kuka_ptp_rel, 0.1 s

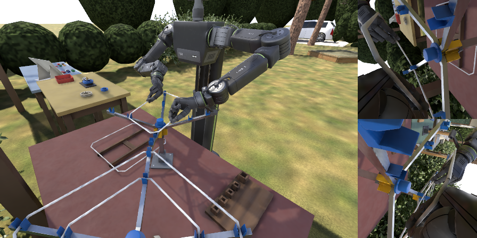R joints 47 13 -71 106 7 -56 -21, 516 120 312, 84 -2 -54, 2 100 0, 0, tips 12 36 104, 20 41 105, 5 42 104, -8 36 47, -18 35 43. L joints 103 75 -132 98 9 18 2, 560 336 312, 84 -1 -54, 0 100 -1, 0, tips 12 -33 104, 19 -40 105, 5 -38 103, -9 -36 47, -18 -35 43. Torso joints 843. Base. Camera 915 738 641, -60 -61 -52, -72 69 1

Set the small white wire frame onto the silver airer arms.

R: PTP_REL {A1 -0.65, A2 -0.05, A3 -0.23, A4 -0.43, A5 -0.81, A6 0.59, A7 0.21}
L: PTP_REL {A1 -2.17, A2 0.01, A3 1.47, A4 -0.19, A5 1.20, A6 -0.04, A7 -1.82}
